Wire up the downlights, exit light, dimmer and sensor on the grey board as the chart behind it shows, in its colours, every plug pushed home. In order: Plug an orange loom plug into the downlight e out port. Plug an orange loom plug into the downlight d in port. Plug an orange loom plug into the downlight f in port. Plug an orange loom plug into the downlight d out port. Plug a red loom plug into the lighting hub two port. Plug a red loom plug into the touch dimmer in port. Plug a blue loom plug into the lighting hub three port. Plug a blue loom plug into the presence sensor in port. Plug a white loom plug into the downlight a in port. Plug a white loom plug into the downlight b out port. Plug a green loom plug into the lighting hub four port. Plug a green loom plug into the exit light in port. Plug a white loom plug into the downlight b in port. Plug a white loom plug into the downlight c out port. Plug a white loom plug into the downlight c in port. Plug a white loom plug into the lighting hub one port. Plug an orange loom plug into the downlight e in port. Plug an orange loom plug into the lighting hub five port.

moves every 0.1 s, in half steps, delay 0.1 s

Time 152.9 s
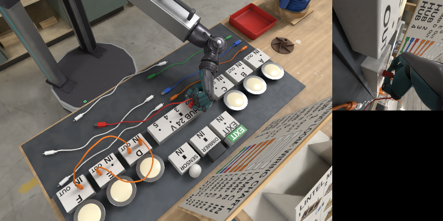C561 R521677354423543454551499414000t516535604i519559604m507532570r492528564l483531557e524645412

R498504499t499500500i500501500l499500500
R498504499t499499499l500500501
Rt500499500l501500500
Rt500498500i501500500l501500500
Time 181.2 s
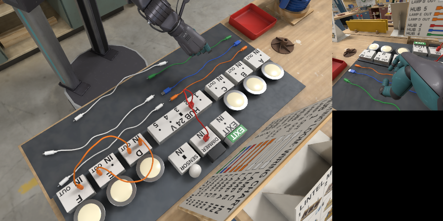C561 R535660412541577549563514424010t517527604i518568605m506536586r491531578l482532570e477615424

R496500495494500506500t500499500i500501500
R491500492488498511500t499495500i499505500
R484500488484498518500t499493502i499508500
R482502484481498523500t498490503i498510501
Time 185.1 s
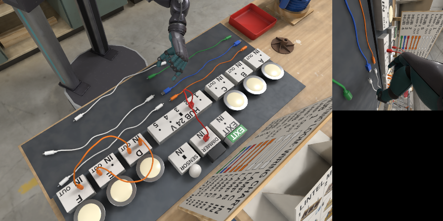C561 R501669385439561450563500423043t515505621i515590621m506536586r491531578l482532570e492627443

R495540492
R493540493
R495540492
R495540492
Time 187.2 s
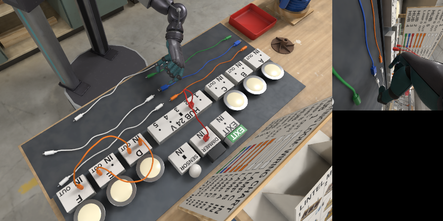C561 R499674384438562452561500421032t515512611i515583612m506536586r491531578l482532570e491633442

R517472487500504500500t501510494i502490495
R510484492500502500500t501510497i501490499
Rt501505499i501495500
Rt501504500i501495500
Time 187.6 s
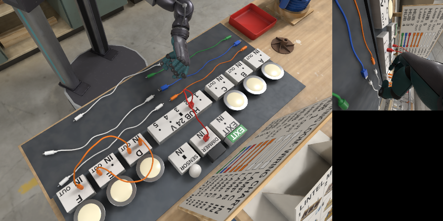C561 R502669382436562454559500419016t517523604i517572605m506536586r491531578l482532570e496628439

hold
hold
Rt500499500
R501502498t500501498i501496498m500500499r500500498l501500500
R498516499500502500500t500501500i499500500m500500501r500500499l500500501
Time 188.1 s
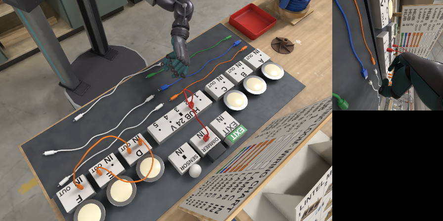C561 R502669382436562454559500419010t518527604i518567605m506536586r491531578l482532570e496628439

R495534497500504500500t500501499i500498499m500500501
R492550495500506500500t500501501i499502501
R490560496500506500500
R490560496500506500500
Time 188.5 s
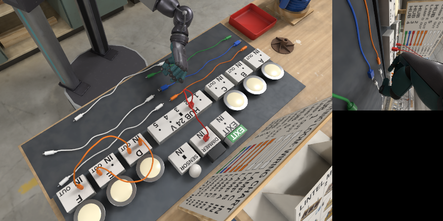C561 R500677382435561456556500417008t518528604i518566605m506536587r491532578l482532570e496633439

R492554495500506500500
R493542496
R495532497
R497520498
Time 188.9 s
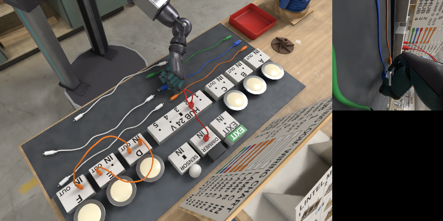C561 R498688381433561458553500415008t518529604i518567605m506536587r491532578l481532570e497643437

R498510499
R501504498
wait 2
Rt500502500i500498500
Rt501505500i501495499
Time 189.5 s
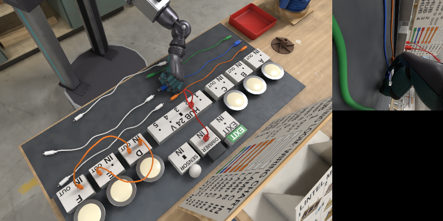C561 R498689381433561458553500415007t517529604i518567605m506536587r491532578l481532570e496645437

hold
Ri501495499
Rt500502500i500495499
hold
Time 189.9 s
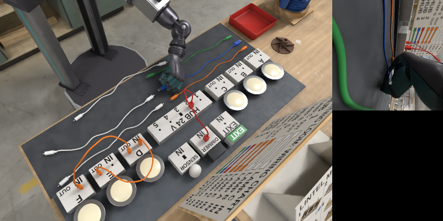C561 R498689381433561458553499415001t517533604i518563605m506536587r491532578l481532570e496645437

Rt501500499i501497499m500500499l501501500
Rt502507496i502491495m500499496r500499496l501500497
Rt502514492i503485491m500498496l502499496
Rt502515491i503485490m500498496r500499496l502499496
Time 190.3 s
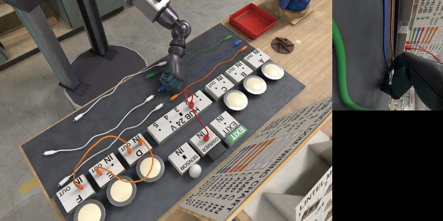C561 R498689381433561458553499415000t518534603i519561604m506536586r491531577l482532569e496645437

Rt502517490i503484490m500498496r500499496l502500496
R500504500502500501500t502517490m500498496r500499496l501500496
Rm500499496r500499496l501499496
Rm500499496r500499496l501499496
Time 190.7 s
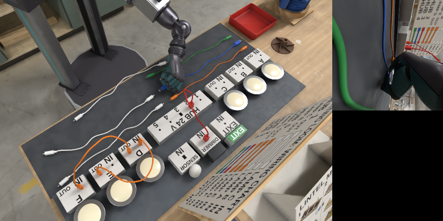C561 R498690381433562458553500415000t517535604i519560603m506533580r492530572l483531563e496645437

Rm500499496r500499496l501500496
Rm500499496r500499496
Rm500499496r500500496l500500498
Rm500500496r500500496l500500498
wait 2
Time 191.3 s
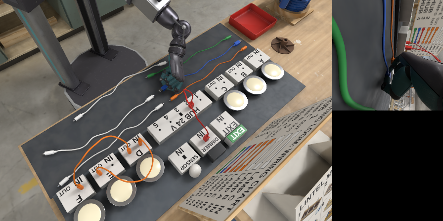C561 R498690381433562458553500415000t517535604i519560603m507532572r492529565l483531556e496645437

Rm500500498r500500497l501500505
hold
hold
Rl501500504
hold
Rl502500504
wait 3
R499498497
R499494497
R501488498
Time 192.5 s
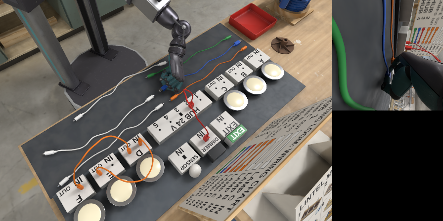C561 R498689381433562458553500415000t517535604i519560603m507532570r493529565l483529562e496645437

R500482500
R500474500502500497500
R499464497507500493500
R490452494512500489500
